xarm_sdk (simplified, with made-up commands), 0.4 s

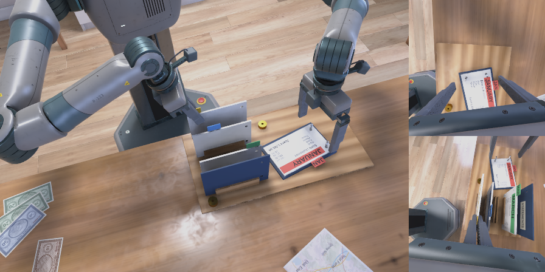R 497 9 132, 5 34 -94, 98 -19 -1, 4. L 646 293 68, 3 0 -100, 100 1 3, 128. Base. Camera 1074 -148 868, -57 16 -81, 41 90 -11
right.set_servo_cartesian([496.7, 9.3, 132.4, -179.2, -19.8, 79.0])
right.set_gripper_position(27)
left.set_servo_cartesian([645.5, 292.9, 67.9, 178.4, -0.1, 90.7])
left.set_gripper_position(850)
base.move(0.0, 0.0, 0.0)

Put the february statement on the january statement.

right.set_servo_cartesian([524.7, 34.8, 197.0, -164.2, -21.1, 68.8])
right.set_gripper_position(0)
left.set_servo_cartesian([637.7, 273.7, 164.1, 165.4, 2.3, 78.3])
base.move(0.0, 0.1, 0.0)
